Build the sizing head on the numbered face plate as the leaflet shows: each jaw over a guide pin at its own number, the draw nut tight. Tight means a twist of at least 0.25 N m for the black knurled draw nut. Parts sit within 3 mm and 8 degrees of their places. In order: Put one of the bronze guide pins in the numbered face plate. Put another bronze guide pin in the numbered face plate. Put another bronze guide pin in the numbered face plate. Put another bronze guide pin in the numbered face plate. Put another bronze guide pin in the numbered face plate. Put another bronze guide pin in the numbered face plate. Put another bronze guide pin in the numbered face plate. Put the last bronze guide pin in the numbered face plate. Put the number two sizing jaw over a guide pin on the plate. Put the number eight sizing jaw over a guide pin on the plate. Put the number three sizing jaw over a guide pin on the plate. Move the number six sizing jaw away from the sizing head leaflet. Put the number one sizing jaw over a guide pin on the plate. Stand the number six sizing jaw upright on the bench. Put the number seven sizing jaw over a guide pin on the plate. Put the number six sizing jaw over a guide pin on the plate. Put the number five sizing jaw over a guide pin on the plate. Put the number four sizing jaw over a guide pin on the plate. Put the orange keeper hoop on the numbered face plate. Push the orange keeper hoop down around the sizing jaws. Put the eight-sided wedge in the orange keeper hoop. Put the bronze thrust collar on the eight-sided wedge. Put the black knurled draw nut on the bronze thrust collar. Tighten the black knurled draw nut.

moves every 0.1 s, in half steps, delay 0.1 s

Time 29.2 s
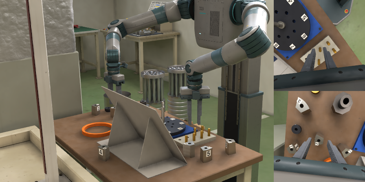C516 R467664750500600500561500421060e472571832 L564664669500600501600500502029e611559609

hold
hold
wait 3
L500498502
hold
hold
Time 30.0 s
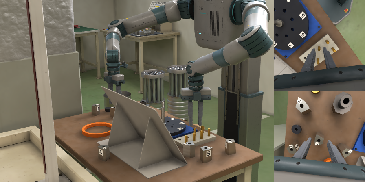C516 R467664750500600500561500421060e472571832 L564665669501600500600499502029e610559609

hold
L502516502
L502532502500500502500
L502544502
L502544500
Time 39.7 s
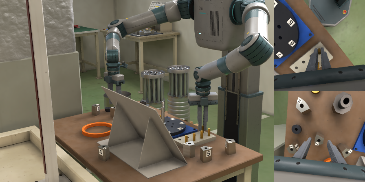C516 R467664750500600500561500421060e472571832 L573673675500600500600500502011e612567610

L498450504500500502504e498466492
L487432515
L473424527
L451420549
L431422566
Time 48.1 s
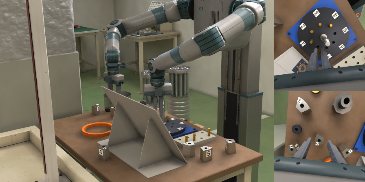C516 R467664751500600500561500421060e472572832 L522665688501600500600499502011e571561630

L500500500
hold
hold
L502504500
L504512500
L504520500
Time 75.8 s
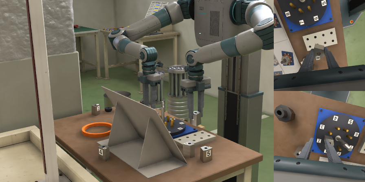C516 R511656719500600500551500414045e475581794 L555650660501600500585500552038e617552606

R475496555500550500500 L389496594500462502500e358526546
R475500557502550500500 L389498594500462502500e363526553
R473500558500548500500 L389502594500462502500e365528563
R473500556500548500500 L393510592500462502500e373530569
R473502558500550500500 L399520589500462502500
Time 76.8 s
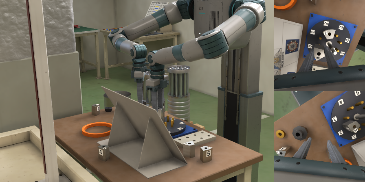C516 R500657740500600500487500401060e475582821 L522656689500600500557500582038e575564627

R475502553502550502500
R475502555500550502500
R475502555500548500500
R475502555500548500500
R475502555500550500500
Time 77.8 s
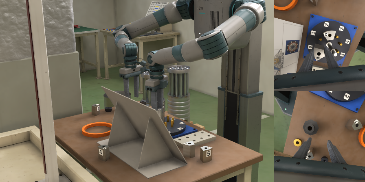C516 R488658764500600500423500436060e480581846 L521656689500600500557500582038e575564627

R475502555500550502500
R475504553500550502500
R477506553500550502500e514484545
R475510553500550500500
R475514553500550500500
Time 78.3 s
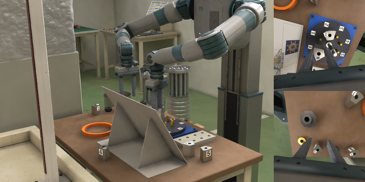C516 R483660773500600500407500463060e483578857 L521656689500600500557500582038e575564627

R477516551500548500500
R478518547500546500500
R482516541500540500500
R486514533500532500500
R491508521500520502500 L502496500
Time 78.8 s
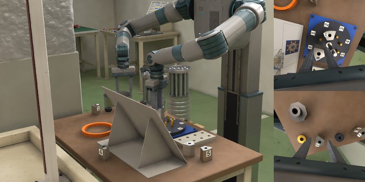C516 R478664783500600500400500495060e487576865 L521656689500600500557500582038e575564627

hold
hold
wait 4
R504498498 L504494498
hold
hold
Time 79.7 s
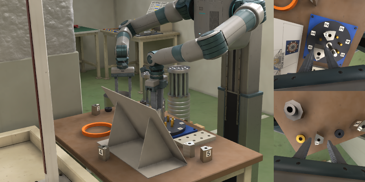C516 R478664784500600500400500498060e487576866 L521656689500600500557500582038e575564627

L504496498
hold
hold
R504516500 L502504500
R504536498 L502516500
R504550500 L502534500
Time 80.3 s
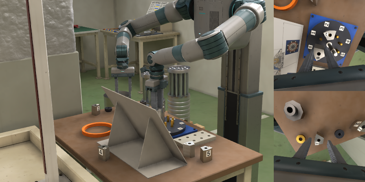C516 R478665784500600500400500498060e488577866 L521657689500600500557500582038e575565627

R502550498500500500500 L502544500
R502534500 L502546500
R502518500 L502540500
L504526500
hold
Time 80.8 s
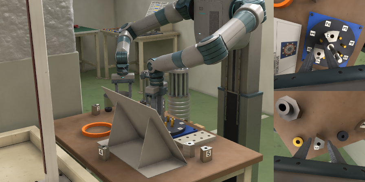C516 R478673784500600500400500498060e488580864 L521667689500600500557500582038e575571629

R504498500
R504498500500500500460
R504498500500500500460
R502498500500500500460
R504498500500500500490
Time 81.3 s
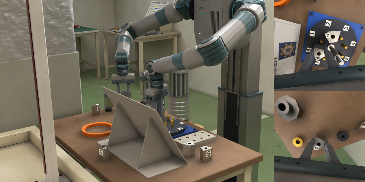C516 R478674784500600500400500498038e488581864 L521667689500600500557500582038e575571629

R502498500500500500490 L502500500500498500510
R502498500500500500490 L502500500500498500507
hold
hold
R504494498
R508474492500496500500
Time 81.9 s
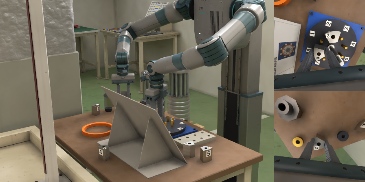C516 R478674784500600500400500498038e488581864 L521667689500600500556500583045e575571629

R513450483500490500500 L504494498
R524430463500476500500 L504472498e496478496
R537422446500464500500 L506450496
R546418431500456500500 L509444487500496500500
R552420427500452500500 L515452475500488500500
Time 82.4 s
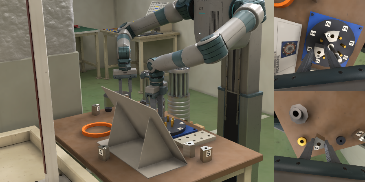C516 R484660775500600500403500477038e485579860 L522660688500600500555500583045e575567628

R552428423500450500500 L525466451500476500500
R554438423500448500500e464498420 L536474430500464500500
R554452423500448500500 L545480413500456500500
R554464423500448500500 L551486405500452500500
R554476425500448500500 L551492399500450500500
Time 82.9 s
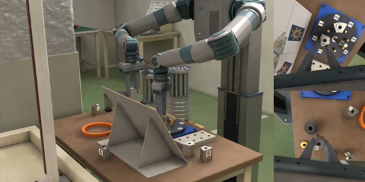C516 R493651761500600500415500447038e478579844 L528656674500600500535500594045e588563619

R554482425500448500500 L553498399500450500515e586490457
R554488425500448500500 L551502399500450500500
R552488423500448500500 L551504399500450500500
R552490423500450500500 L551506399500450500500
R554490425500448500500 L551506397498450500500
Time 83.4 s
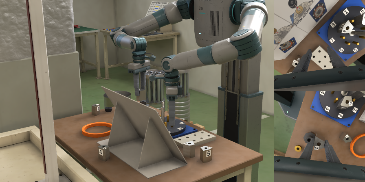C516 R504649745500600501440500420038e475582825 L538657654500600500500500600060e607562611

R554490425498448500500 L551508399498450500500
R554490425498448498500 L551512399498450500500e573494482
R552490427498450498500 L551520401500450500500
R552490425500450500500 L549526405500450500500
R552492427500448500500 L542528418500458500500
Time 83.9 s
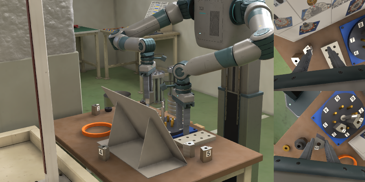C516 R514648730500600500473500404038e475584805 L548660633500600500465500593060e623561607

R552494425500448500500 L533526434498466500500
R550498427498448500500 L520516459498478500500
R548504429498450500500
R543512440498458500500
R534514452498466500500
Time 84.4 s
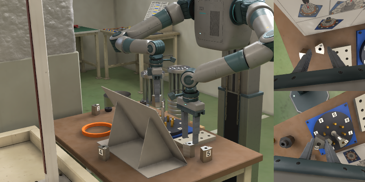C516 R524649714500600500508500400038e478583786 L552664624500600500450500587060e628562606

R520510471500478500500
hold
R504498498
hold
hold
hold
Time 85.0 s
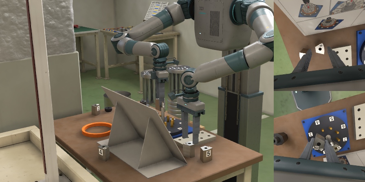C516 R527651710500600500518500402038e480584781 L552664624500600500450500587060e628562606

hold
R500496504 L500498506
R500496506
hold
L500496504
hold
R500494502
hold
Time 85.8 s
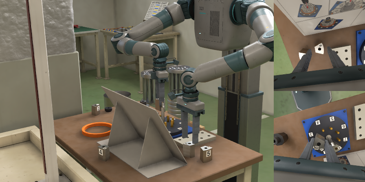C516 R526651711500600500518500402038e480584781 L552664624500600500450500587060e628562606

R500500502 L500508502
R498510502 L500526500
R498524502 L500544500
R498540502 L500552500
R500552502 L500544502
R502556504 L500526502
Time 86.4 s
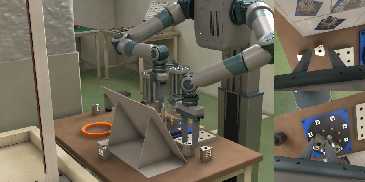C516 R526658710500600501518501402038e481587782 L552672624500600500450500587060e626566607

R500552502
R502546504
R500532502
R500516502
hold
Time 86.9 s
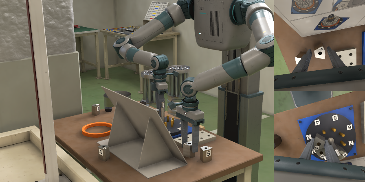C516 R526667710500600500518500402038e483592783 L552673624500600500450500587060e626567608

R500498504
L500496504500500500460
L500496504500500500460
L500496504500500500460
L500498502500500500490
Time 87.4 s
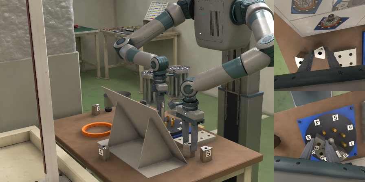C516 R526667710500600500518500402038e483592783 L552673624500600500450500587038e626567608

R500500504500500500510 L500498502500500500490
R500500504500500500507 L500498502500500500490
hold
R502500502
L500488504500504500500
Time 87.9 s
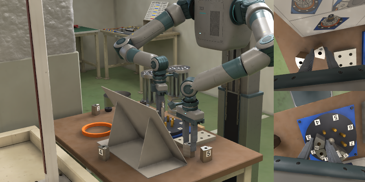C516 R526667710500600500518500402045e483592783 L552673624500600500450500587038e626567608

L499470510500508500500e496482496
L497456518500518500500
L496448530500528500500
R500484504 L496450538500538500500
R500458504 L494452544500546500500
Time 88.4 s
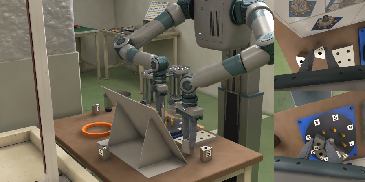C516 R526667710500600500518500402045e483592783 L551668627500600500460500592038e626563607

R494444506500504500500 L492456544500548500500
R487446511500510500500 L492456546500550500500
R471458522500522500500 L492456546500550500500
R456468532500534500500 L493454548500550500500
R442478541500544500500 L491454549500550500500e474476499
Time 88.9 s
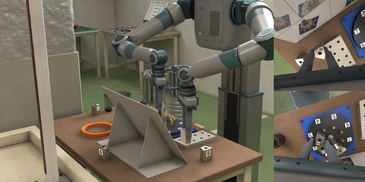C516 R522658713500600500508500400045e480587786 L549659636500600500497500600038e623560607

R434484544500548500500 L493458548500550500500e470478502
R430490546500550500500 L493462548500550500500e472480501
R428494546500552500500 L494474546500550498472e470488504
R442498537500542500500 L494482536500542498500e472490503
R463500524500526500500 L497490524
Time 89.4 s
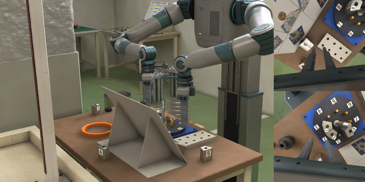C516 R509656721500600500476500403045e476586800 L548652644500600500529501596000e618556607

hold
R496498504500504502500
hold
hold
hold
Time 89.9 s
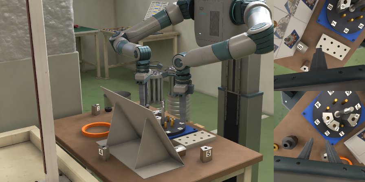C516 R506656722500600500469500405045e476586802 L547652646500600500536500593000e617556607

R487500511500510500500 L498506492500490500500
R471500520500520500500 L493514480500478500500
R454500530500534500500 L488522465500464500500
R444500537500542500500 L484528457500456500540
R436502543500546500500 L481532451500450500540
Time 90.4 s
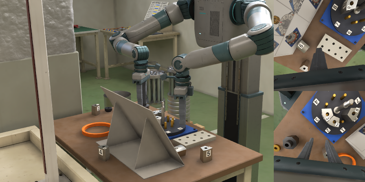C516 R501656725500600500457500410045e476585807 L546654642500600500524500597000e617558607

R434502544500548500500 L481534451498450500540
R434502544500550500500 L481534449498448502532
R434502544500550500500 L481536449498450502500
R432500546500550500500 L481534449500450502500
R432500544500548502515 L483534451500452500500
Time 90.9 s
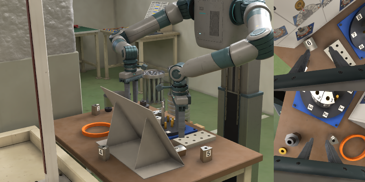C516 R486657734501600500427501432045e475585819 L541662631501600500485500599072e617562608

R432500544500548502500 L486530459500456500500e484514507
R434502544500548502500 L488522467498464500500
R434502544500550500500 L493514478
R432502544500550500500 L497506490498490502500
R434502544500550500500
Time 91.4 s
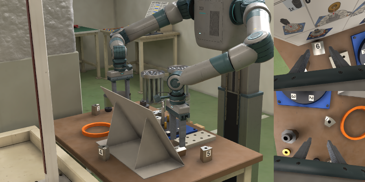C516 R474657742500600500409501458060e476583828 L539667624501600500463500593072e615564609

R432502544500548502500
R434502544500548502500
R434502544498548502500
R434502544498550500500
R434504544500550500500
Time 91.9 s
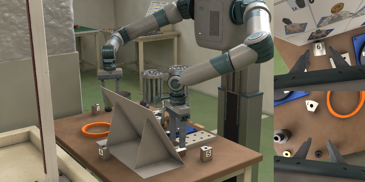C516 R458658752500600500400500495060e477582835 L539667624500600500463500593072e615564609

R432506544500550502500
R432510542500548502500
R434518542500548502500
R436522539500546502500
R446524537500540500500
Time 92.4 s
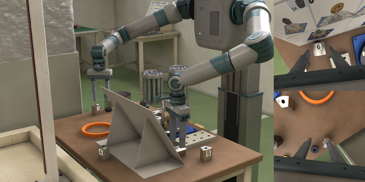C516 R444661760500600500405500530060e478582838 L539667624500600500463500593072e615564609

R458520530500532500500
R473512519500520502500
R488506509500510502500
hold
hold
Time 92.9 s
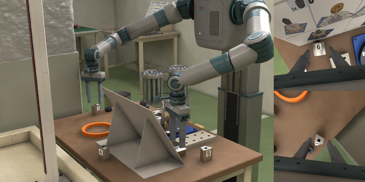C516 R438664764500600500410500544060e478583838 L539667624500600500463500593072e615564609

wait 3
R502498500 L502498500
hold
hold
R502496500 L502518500500498500500
L502536498500496500500
L502548498
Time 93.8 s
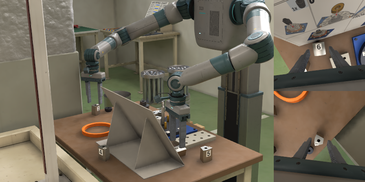C516 R438664763500600500410500543060e478583838 L539669624500600500462500593072e615566609

L502546498
L502532502
hold
hold
L502500502500500500460
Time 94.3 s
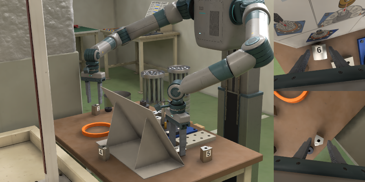C516 R438664763500600500410500543060e478583838 L539676624500600500461500592072e614569610

L502500502500500500460
L502498500500500500460
L502498500500500500490
L504494500500500500490
L508476502500500500490
L518452505
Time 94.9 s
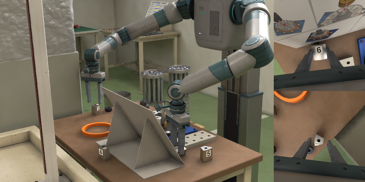C516 R438664763500600500410500543060e478583838 L539676624500600500461500592049e614569610

L541424512
L567410518
L589414525
L602432529e587460481
L606462528e587472487
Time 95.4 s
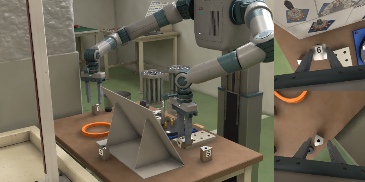C516 R438664763500600500410500543060e478583838 L552661627500600500461500592049e629561606

L606494528e580486494
L606524530
L604546531
L592550527
L573544522
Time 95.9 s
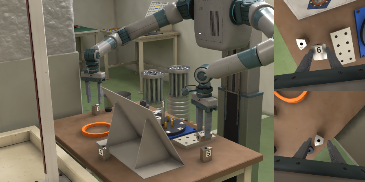C516 R438664763500600500410500543060e478583838 L571665632500600500461500592049e645561606

L547526514
hold
L508500504
hold
hold
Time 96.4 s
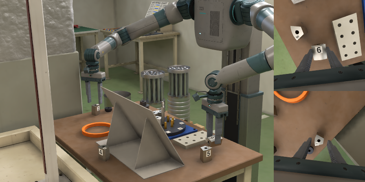C516 R438664763500600500410500543060e478583838 L579670634500600500461500592049e649562606

hold
R504518502 L502512502
R504536502 L502526502498500502500
R504552502 L500534502
R500550500 L500528502
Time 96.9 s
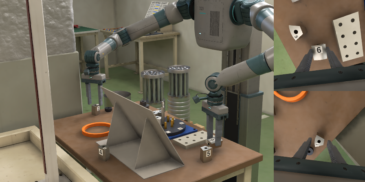C516 R439669763500600500410500543060e479585837 L579674634500600500461500592049e648564607

R502536502 L502518502
R502518502
hold
R500498502500500500460 L502500502498500502516
R500498502500500500460
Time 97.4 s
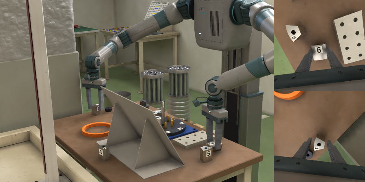C516 R439673763500600500410500543043e479587836 L579676634499600499461500592051e647565607

R500498502500500500460 L502502502500500500500
R502498500500500500490
R502494500500498500490 L500494502
R506478498500494500490 L500472502e500484496
R512458493500488500500 L500446502e508470494
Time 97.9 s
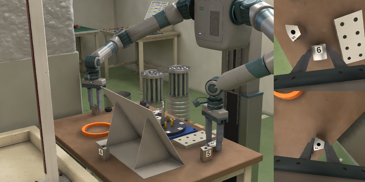C516 R439673763500600500409500542038e479587836 L579675634499600499461500592066e647565607

R519444485500476500500 L502430500
R527442479500466500500 L504432502
R535446474500456500500 L502456502504500494500
R536450470500452500500 L502482500507500484500
R538454468500450500500 L502500500511500473500
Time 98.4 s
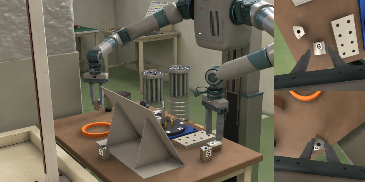C516 R444663759500600500402500520038e477583836 L579665634502600501461500592066e649560606

R538460468500448500500 L504504502514500463510
R536460468500448500500 L506504504518500457500
R538460470500448498500 L510502505520500453500
R538460470500450498500 L510500507520500453500
R540460470500450498500 L508498506520500455500
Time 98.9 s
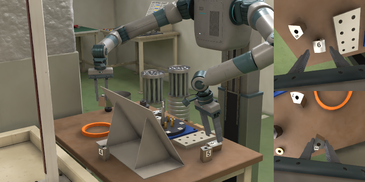C516 R452655752500600501402500480038e475580833 L580666634534593514461500592076e632563606

R540464470498450500500 L502502504516500463500
R538466470498448500500 L498504500512500471500e427516514
R538472470500448500500 L498504500
R540476470500448500500 L498502500
R540482470500450500500
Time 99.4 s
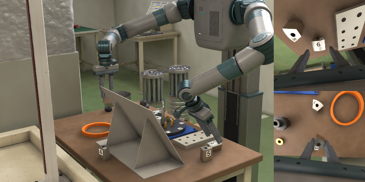C516 R459650746500600500414500449038e474578830 L579667634548585521461500592076e620566608

R538484470500450500500
R538488470500450498500
R540492468500448498500
R540494470500448500500
R538494470500448500500
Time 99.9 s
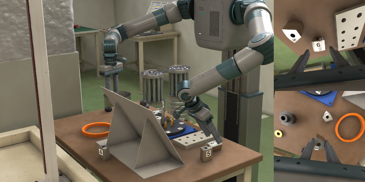C516 R467649739500600500441500419038e473577824 L579667634548585520461500592076e620566608

R538494470500450500500
R538494470500450500500
R538494470500450500500 L502498502500500498500
R538494470500448500500
R538494470500448500500
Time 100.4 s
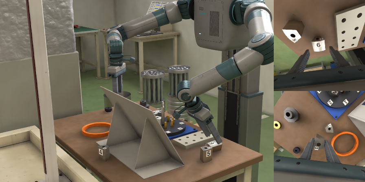C516 R475649732500600501473501404038e472577818 L579667634548585520461500592076e619566608

R538492470498448500500 L502498502500500500500
R538490470498450500500
R538492470500450500500
R540492470500450498500
R538492470500448498500
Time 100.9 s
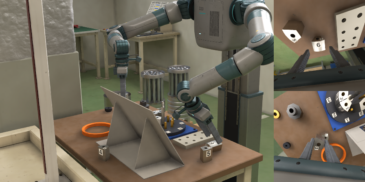C516 R482648726500600500506500400038e472576811 L579667634548585520461500592076e619566608

R538492470500450500500
R538492470500450500500
R538494470500450500500
R538494470500448500500
R539496472500448500500
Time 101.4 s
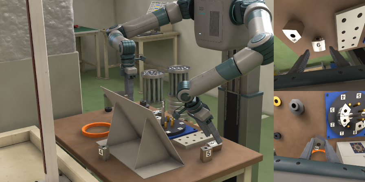C516 R489648720500600501541500409038e472576803 L579667634548585520461500592076e619566608

R538494470498448500500
R538494470498450500500
R538494470498450500500
R539496472500450500500
R539494472500448500500
